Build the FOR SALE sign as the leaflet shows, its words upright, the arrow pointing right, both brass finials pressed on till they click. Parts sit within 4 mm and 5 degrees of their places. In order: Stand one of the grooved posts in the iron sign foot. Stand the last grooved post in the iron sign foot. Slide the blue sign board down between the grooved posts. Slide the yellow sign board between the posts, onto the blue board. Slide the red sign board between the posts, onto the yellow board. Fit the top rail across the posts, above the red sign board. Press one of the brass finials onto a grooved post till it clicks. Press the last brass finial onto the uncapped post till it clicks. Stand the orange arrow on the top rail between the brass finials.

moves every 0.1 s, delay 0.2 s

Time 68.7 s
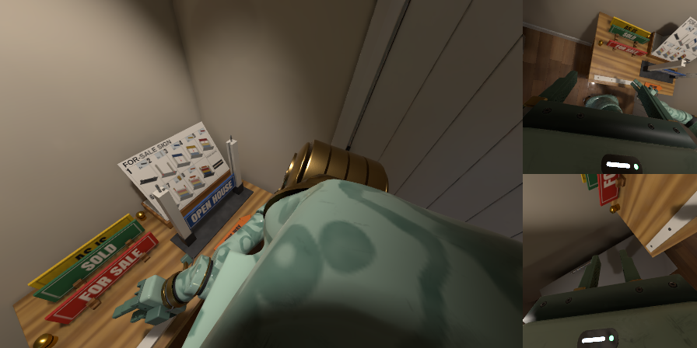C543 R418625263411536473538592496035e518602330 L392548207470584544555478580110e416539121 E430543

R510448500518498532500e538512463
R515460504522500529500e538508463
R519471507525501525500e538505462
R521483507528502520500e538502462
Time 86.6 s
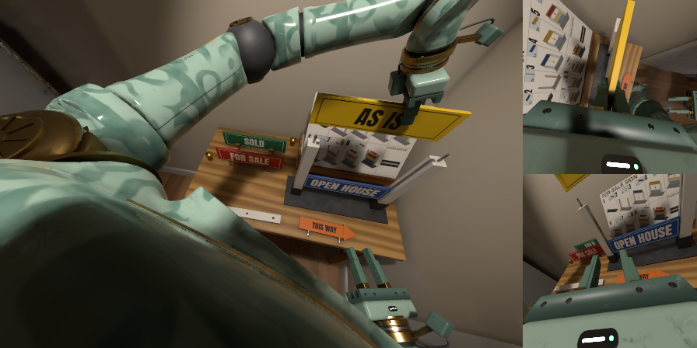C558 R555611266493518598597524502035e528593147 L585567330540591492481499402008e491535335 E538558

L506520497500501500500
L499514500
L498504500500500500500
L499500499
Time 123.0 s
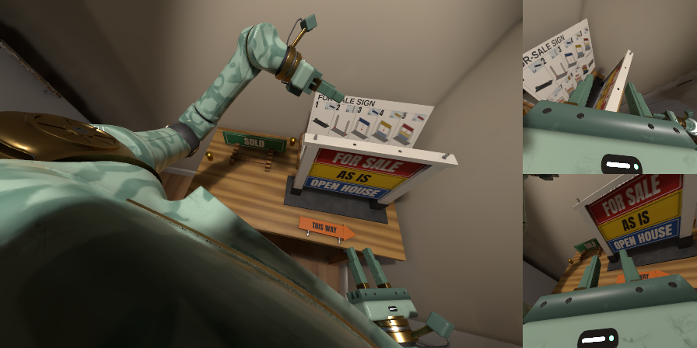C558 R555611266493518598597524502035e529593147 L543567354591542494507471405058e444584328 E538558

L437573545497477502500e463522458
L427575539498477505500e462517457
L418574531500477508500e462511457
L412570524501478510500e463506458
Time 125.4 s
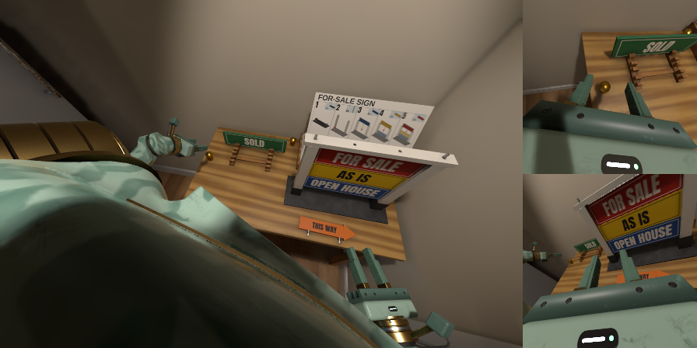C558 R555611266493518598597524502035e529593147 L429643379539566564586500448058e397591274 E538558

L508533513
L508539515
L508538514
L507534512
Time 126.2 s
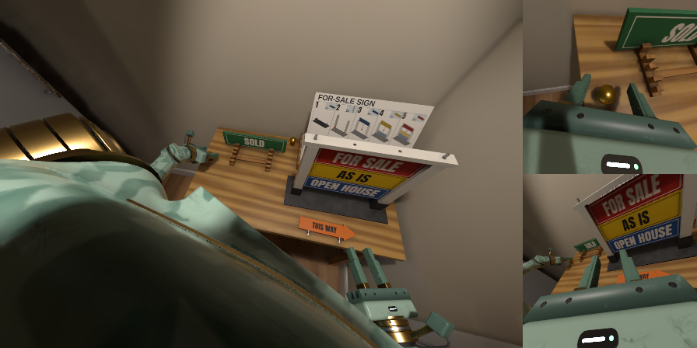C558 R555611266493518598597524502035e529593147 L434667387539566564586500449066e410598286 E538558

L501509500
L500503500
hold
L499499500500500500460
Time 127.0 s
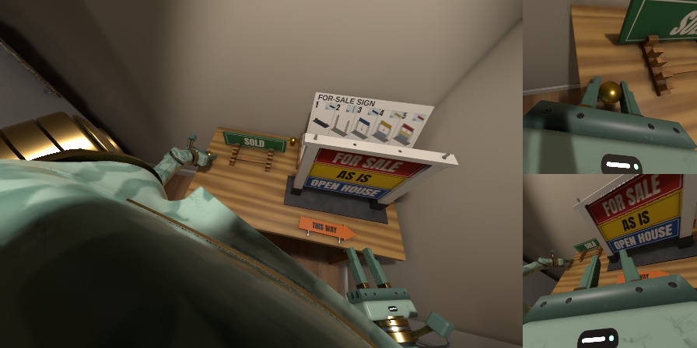C558 R555611266493518598597524502035e529593147 L434672388539566564586500449033e414600289 E538558

L500500500500500500490
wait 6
L499500500
hold
hold
L499488500
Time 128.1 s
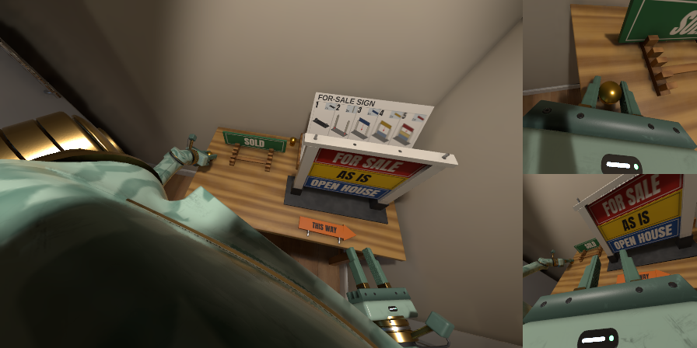C558 R555611266493518598597524502035e529593147 L434672388539566564586499448033e414600289 E538558

L500475500e485495489
L503461498500501500500e479491486
L507455493500503500500
L516454487500507501500
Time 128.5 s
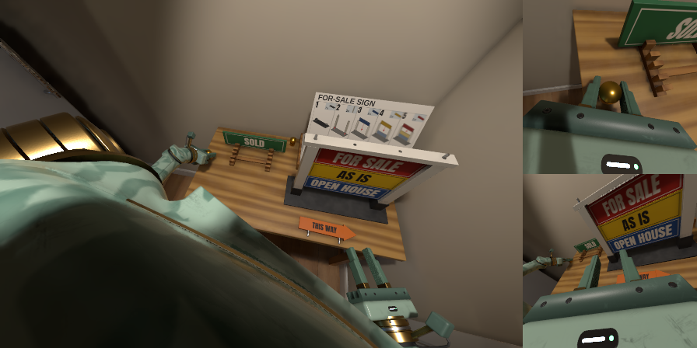C558 R555611266493518598597524502035e529593147 L434667388539567564586500448033e411598287 E538558

L526458480499510501500
L533461475498513502500
L537462471498515502500
L539463470498516502500
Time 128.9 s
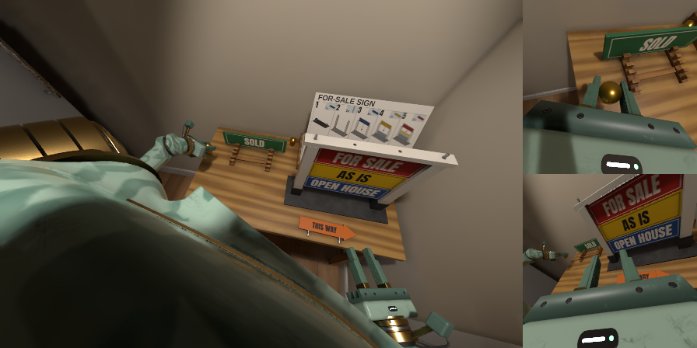C558 R555611266493518598597524502035e529593147 L439651384542567561582501443033e401593281 E538558

L539464470498516502500
L539464470497516502500e488485509
L539464469497516502500
L538463470497516502500
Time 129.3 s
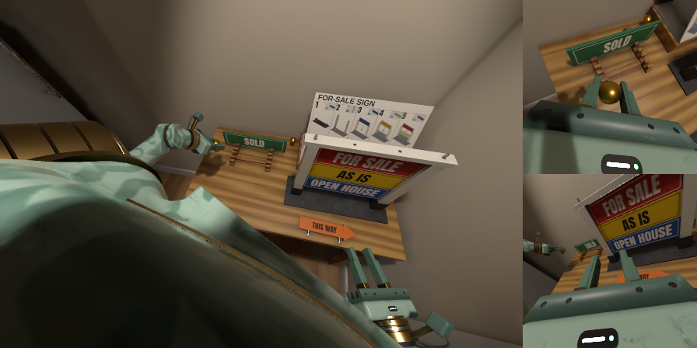C558 R555611266493518598597524502035e529593147 L454636373551570550569502428033e393586281 E538558

L538463469498516502500
L538464469498516501500
L538464469498517500500
L539462470498517500500
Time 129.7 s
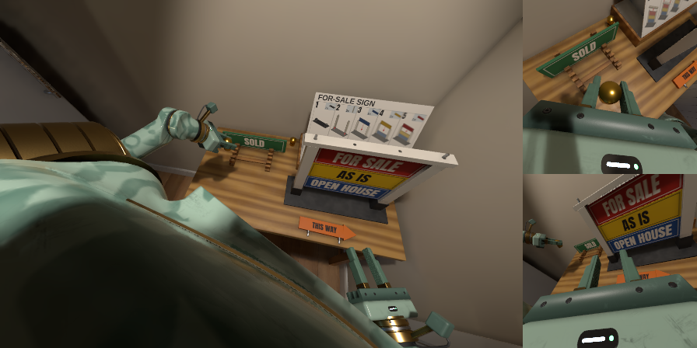C558 R555611266493518598597524502035e529593147 L472619358558574534549501413033e390579287 E538558

L539462470498516500500
L539462470498516499500
L538463470498517498500
L538462469499517498500e522491537
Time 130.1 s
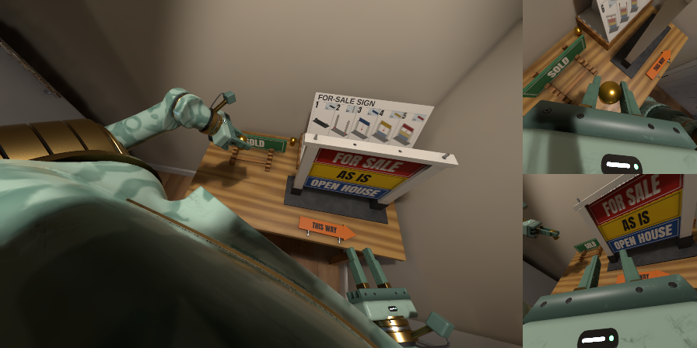C558 R555611266493518598597524502035e529593147 L488604346563576518529499404033e390572300 E538558

L539463470499517498500
L543464474499518497500
L547468480499518496500
L552475491499519495500
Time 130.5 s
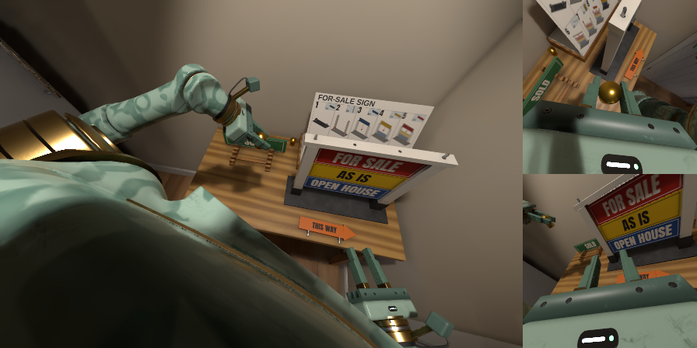C558 R555611266493518598597524502035e529593147 L503590333566575502506498400033e399568316 E538558

L554484501499518495500
L553492510499517495500
L548498515500515496500e553507514
L537500514500511496500
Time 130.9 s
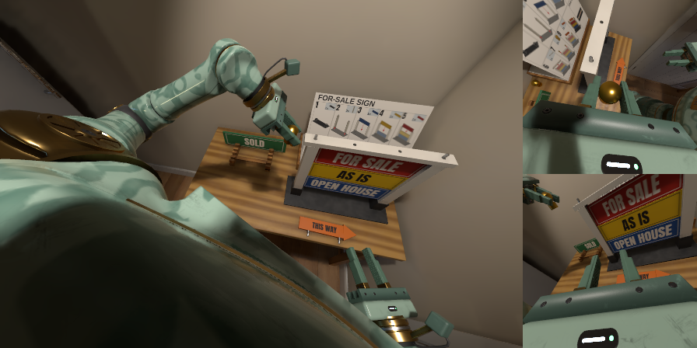C558 R555611266493518598597524502035e529593147 L523580329569571484481497402033e421572330 E538558

L527500510500508497500
L514499506
hold
hold
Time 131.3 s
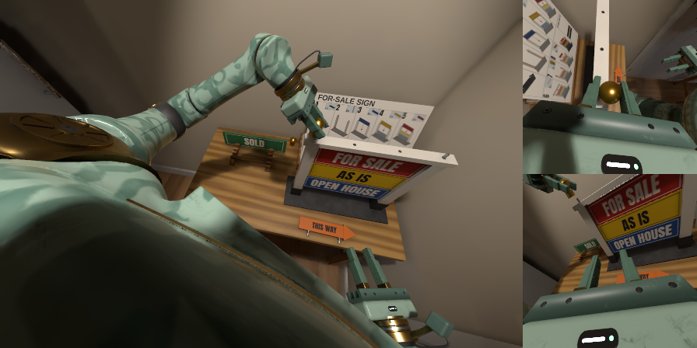C558 R555611266493518598597524502035e528593147 L538580334568568473466497406033e438574334 E538558

L500499500
hold
L501503501501500499500
L501506501501500498500
L500507500
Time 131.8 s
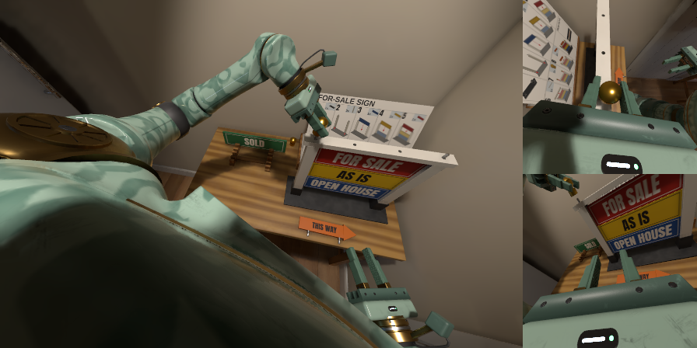C558 R555611266493518598597524502035e529593147 L540580335568567472464498407033e440574334 E538558

L500506500
L500505500
L500505500
hold
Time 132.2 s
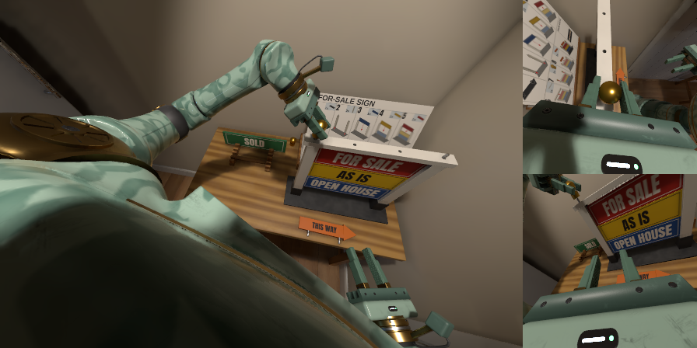C558 R555611266493518598597524502035e529593147 L541582336569566472464499407033e439575333 E538558

hold
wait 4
L500499499
hold
hold
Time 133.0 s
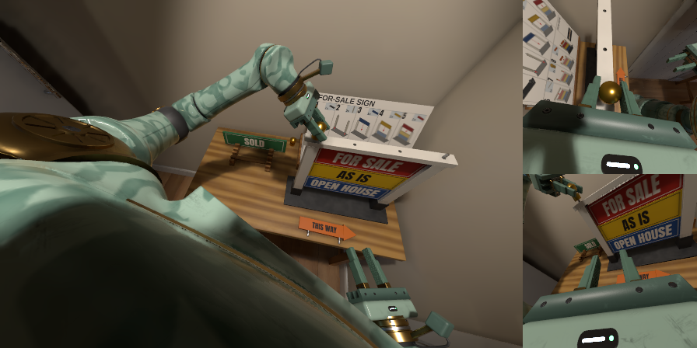C558 R555611266493518598597524502035e529593147 L541584336569566472464499407033e438576333 E538558

hold
L500503500
L499507500
L499510499
L500510500
L500513499
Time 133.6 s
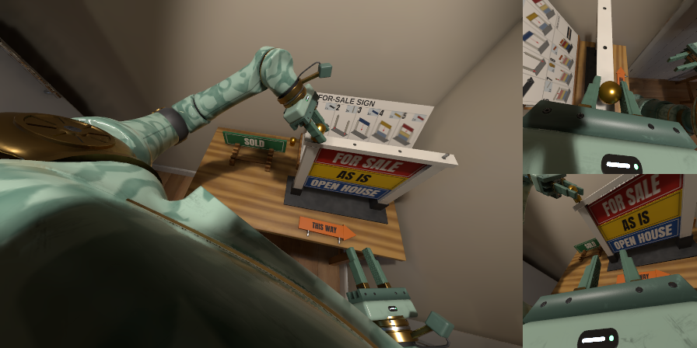C558 R555611266493518598597524502035e529593147 L541586336569566472464499407033e438576332 E538558

L500516499
L500516500
hold
hold
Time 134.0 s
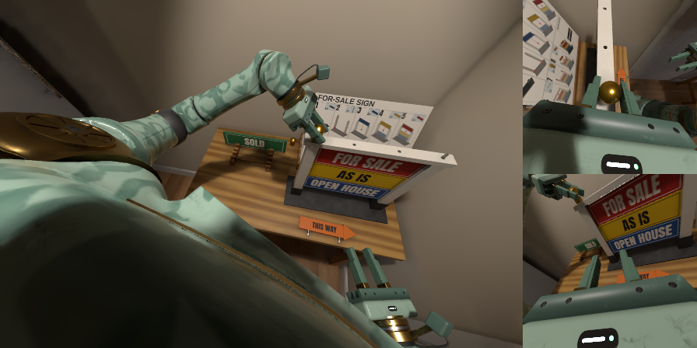C558 R555611266493518598597523502035e529593148 L541586336571565473464500407033e438577333 E538558

L501516499
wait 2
L501510499
L501505499
L501499499
L501494499
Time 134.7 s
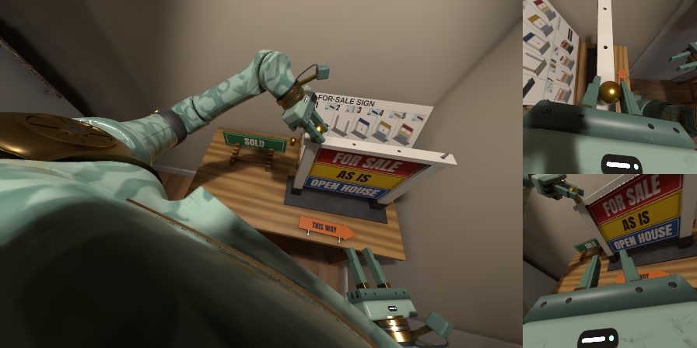C558 R555611266493518598597523502035e529593148 L541586336571566473464501407033e437577332 E538558

L500493499
hold
hold
hold
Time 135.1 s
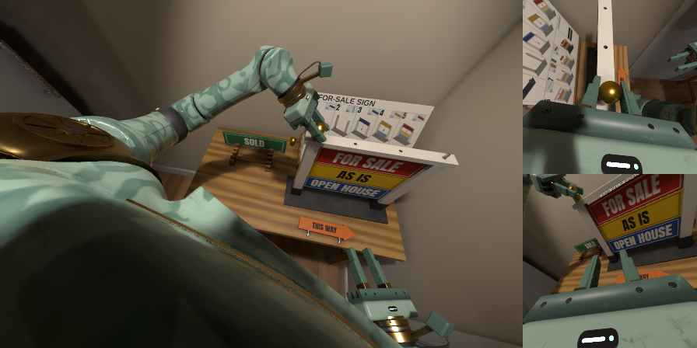C558 R555611266493518598597524502035e529593147 L541584336570567473464500407033e438576333 E538558

L499501499499500500531
L500503499
hold
hold
hold
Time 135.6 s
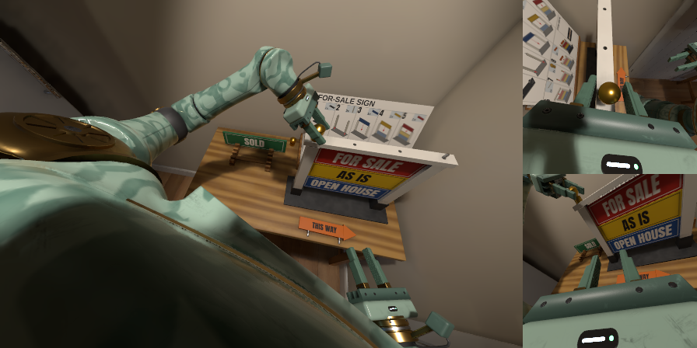C558 R555611266493518598597524502035e529593147 L541585336570566473464500407063e438576333 E538558

hold
hold
L492493503
L484485506
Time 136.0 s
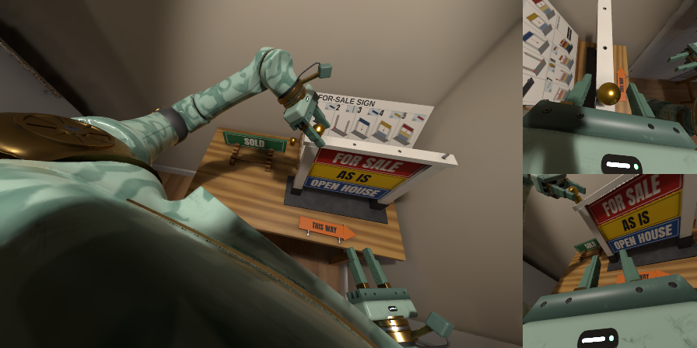C558 R555611266493518598597524502035e529593147 L541585336570566472464499407064e438576333 E538558

L476478507
L474475503e481489502
L478479488e483494499
L486486472e488500497
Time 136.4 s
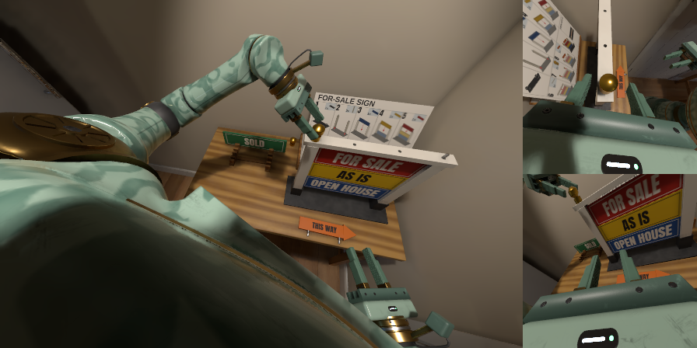C558 R555611266493518598597524502035e529593147 L534579338570566473464499407064e433573333 E538558

L492492469
L496494477
L498497488
hold
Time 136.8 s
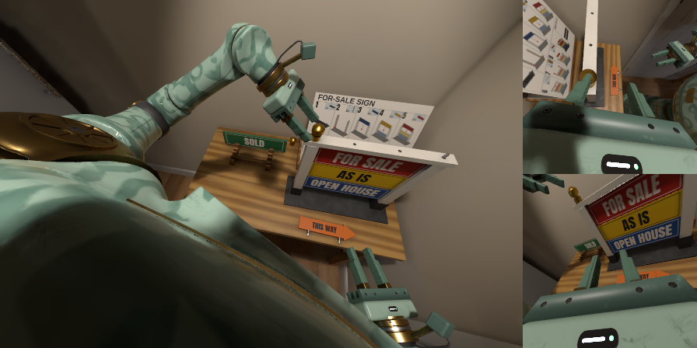C558 R555611266493518598597524502035e529593147 L528573329570566473464500407064e428572333 E538558

L500500499
hold
B500500499
B504503493
B512507482
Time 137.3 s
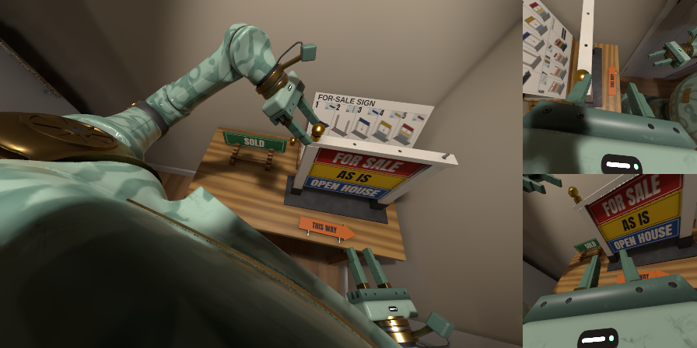C558 R555611266493518598597524502035e529593147 L528573326569566472464499407064e427572332 E538558

B520512470
B526515460
B529517454
B530517453
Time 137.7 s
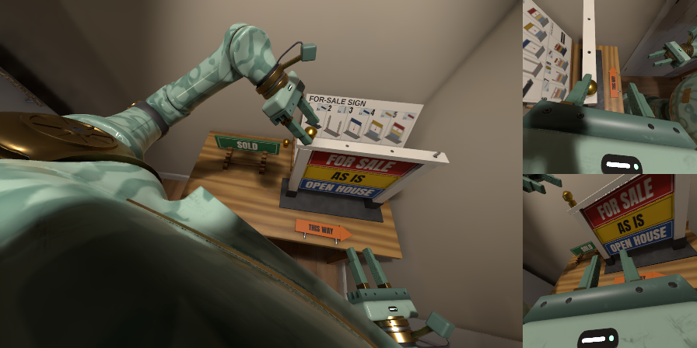C558 R555611266493518598597524502035e530593146 L528573326569566472464499407064e426572330 E538558

B528516456
B523513464
B516509475
B507504489
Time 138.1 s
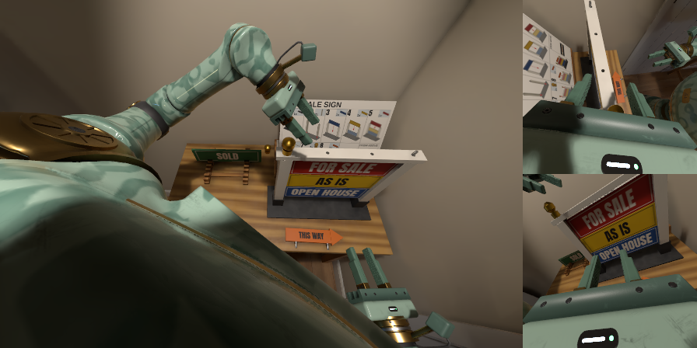C558 R555611266493518598597524502035e529593147 L528573326569566472463499407064e427572332 E538558

hold
hold
hold
hold
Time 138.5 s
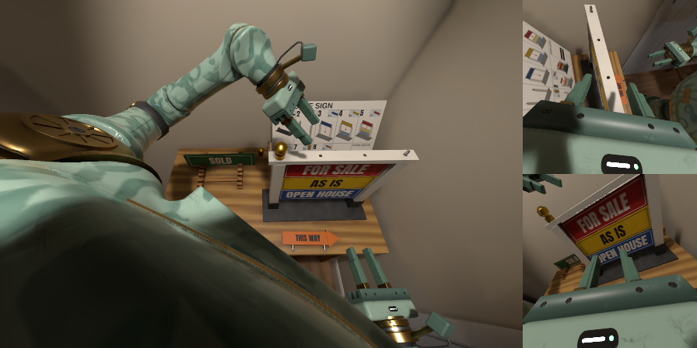C558 R555611266493518598597524502035e529593147 L528573326569566472463499407064e427572333 E538558

hold
hold
L500487499500498501484
L499476501500495503500
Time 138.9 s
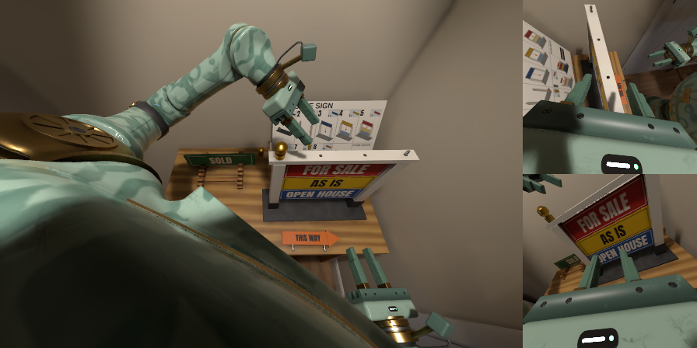C558 R555611266493518598597524502035e529593147 L528573326569566472463499407064e427572332 E538558

L492480511500491506500
L484494521499487509500
L478515528498486509500
L476533530499488508500
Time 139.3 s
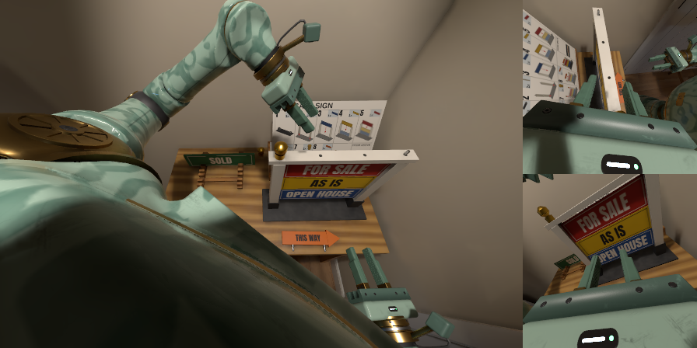C558 R555611266493518598597524502035e528593147 L526566329568570478472497404048e428567335 E538558

L475543531499489508500
L475544531500489508500
L476544530500489507500e480504487
L476543529500490507500e484505488
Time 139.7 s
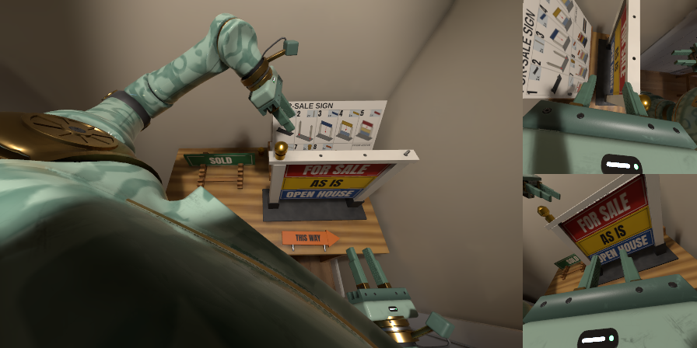C558 R555611266493518598597524502035e529593147 L516579341562578488490492401048e419565332 E538558

L476544530500490507500
L476543530500489506500
L476543530500489506500
L476543529500489506500
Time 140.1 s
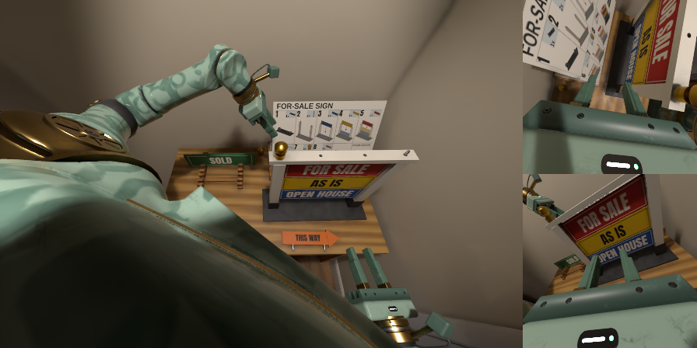C558 R555611266493518598597524502035e529593147 L506598354555583496506492401048e411567328 E538558

L477544529501489506500
L479545529501488505500
L482546528501488505500
L486548527501488505500
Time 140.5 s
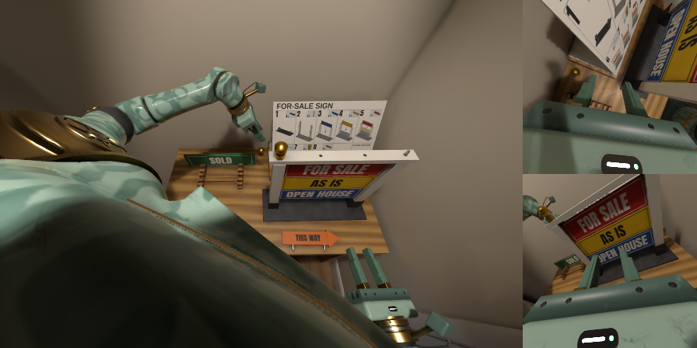C558 R555611266493518598597524502035e529593147 L496616366548587505522493403048e409569324 E538558

L491549526502488505500e519524495
L495550524502488505500
L497548522502489504500
L499543520502490504500
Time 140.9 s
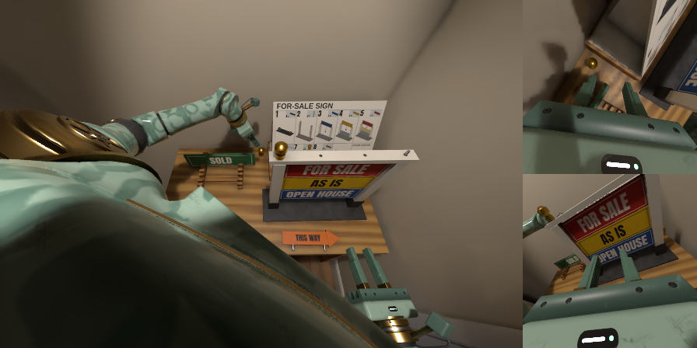C558 R555611266493518598597524502035e529593147 L491634377542590512537495407048e414576322 E538558

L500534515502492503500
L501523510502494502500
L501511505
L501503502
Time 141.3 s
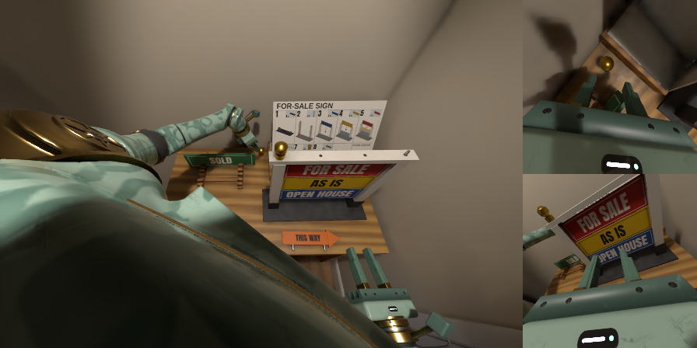C558 R555611266493518598597524502035e529593147 L489652385535592519550499413048e424584321 E538558

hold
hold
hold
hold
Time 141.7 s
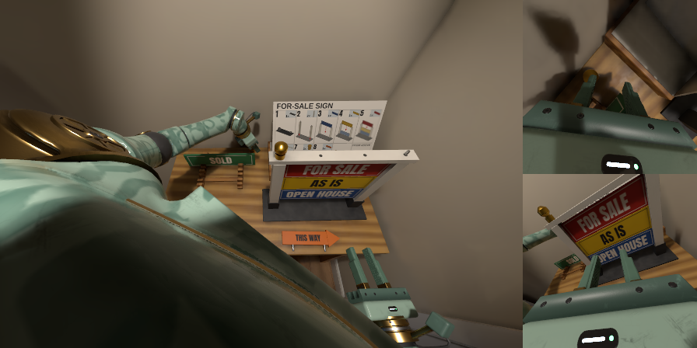C558 R555611266493518598597524502035e529593147 L489655386533592521552500415048e426585321 E538558

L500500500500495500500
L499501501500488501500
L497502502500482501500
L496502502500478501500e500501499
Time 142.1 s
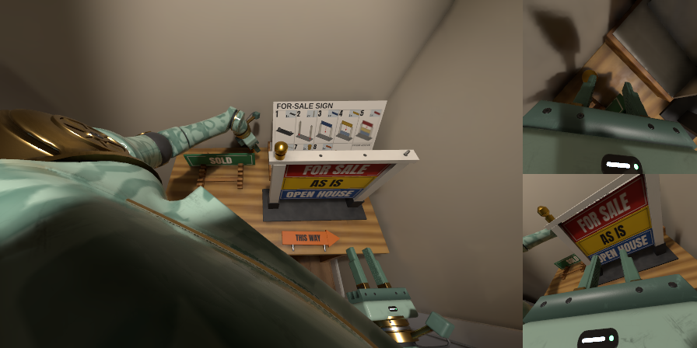C558 R555611266493518598597524502035e529593147 L489655386533592521554500416048e426586321 E538558

L496502502500474501500e499498502
L496501502501473501500e500495505
L496502501502472501500e502496505
L496502502502472500500e503494507
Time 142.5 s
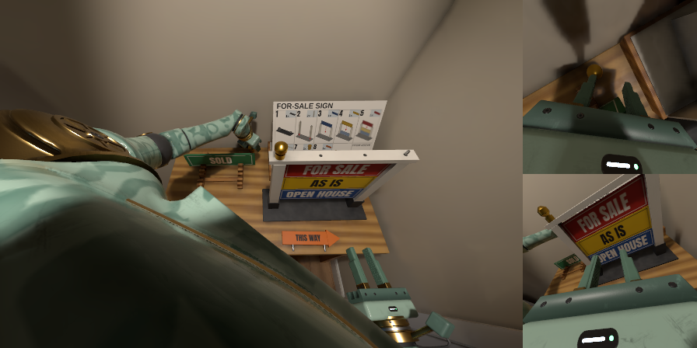C558 R555611266493518598597524502035e529593147 L488656387522592531580501440048e426586321 E538558

L496502502503473499500e503486514
L495502502504473499500e504477521
L495502501504475498500e507474523
L495502501503478498500e510477520
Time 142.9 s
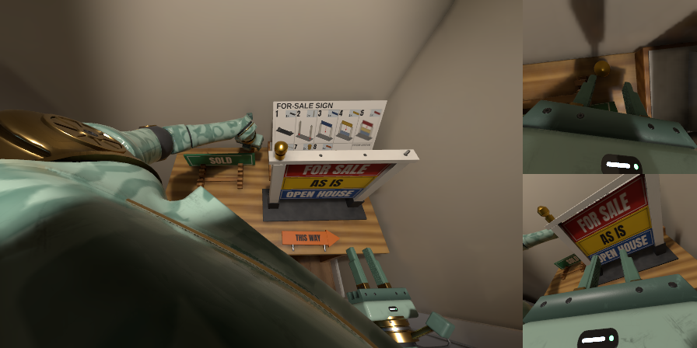C558 R555611266493518598597524502035e529593147 L486657388508591540597502475048e427583324 E538558

L496501501502482499500e510484513
L497501500502487499500e509491508
hold
L499500499500498500500
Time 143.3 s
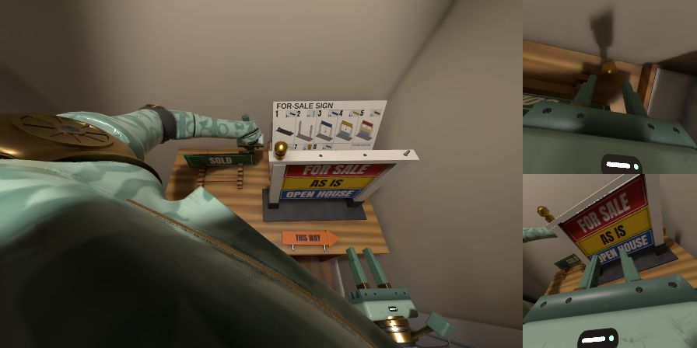C558 R555611266493518598597524502035e529593147 L484658388498589545600500504048e431574332 E538558

hold
hold
L501499500
hold
hold
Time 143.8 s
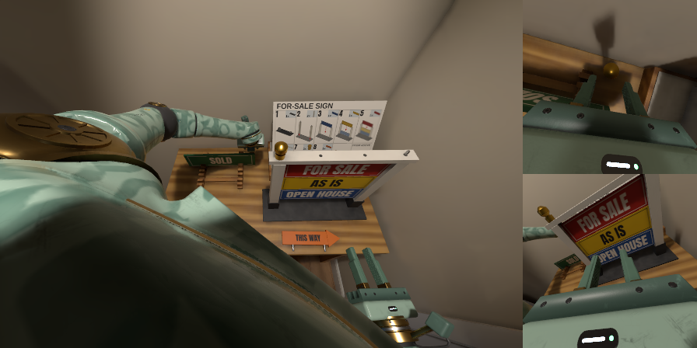C558 R555611266493518598597524502035e529593147 L484658388496589545600500508048e432573333 E538558

L501500500
hold
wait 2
L499507507
L499515515
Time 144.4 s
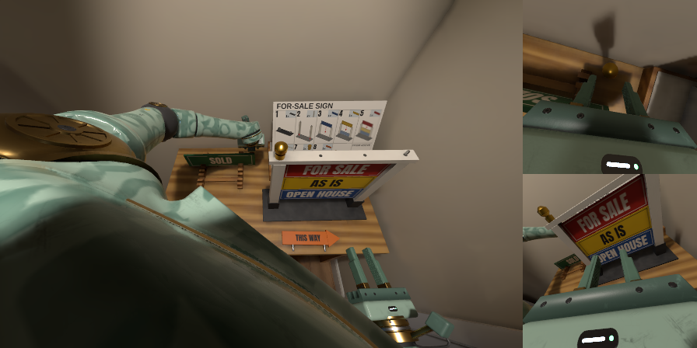C558 R555611266493518598597524502035e529593147 L484659388496589545600500508048e432573333 E538558

L498522519
L499523518e525508500
L499520513e523506500
L499515509
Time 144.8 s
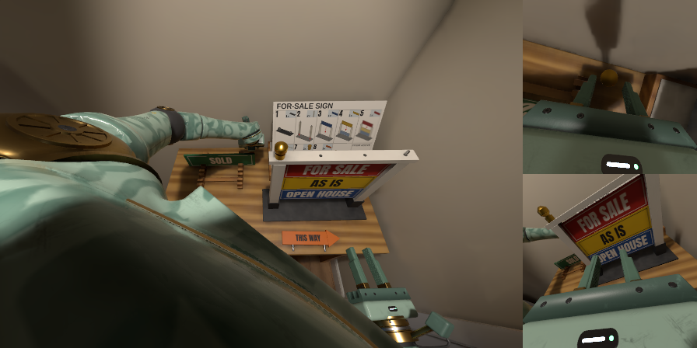C558 R555611266493518598597524502035e529593147 L484664394496589545600500508048e437576332 E538558

L499515503
L500514500
L500509499
hold
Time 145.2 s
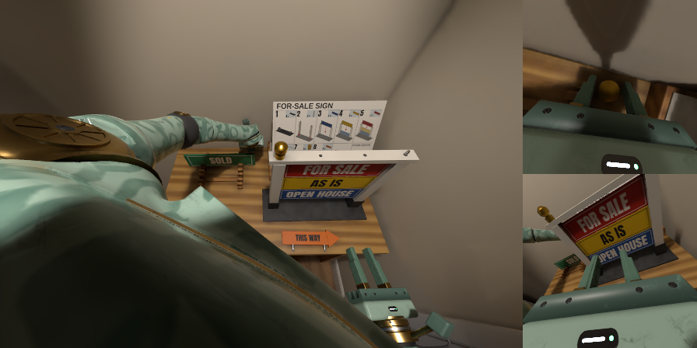C558 R555611266493518598597524502035e529593147 L484671398496589545600500508048e445579331 E538558

hold
L500499500500500500460
L500499500500500501460
L500499500500500500460
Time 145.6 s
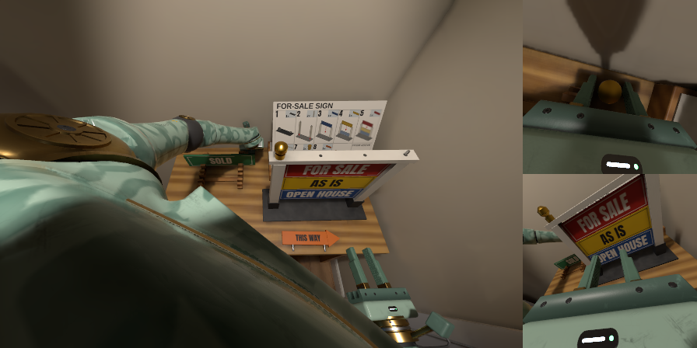C558 R555611266493518598597524502035e529593147 L484674397496589545600500508048e447581330 E538558

hold
L500500500
hold
hold
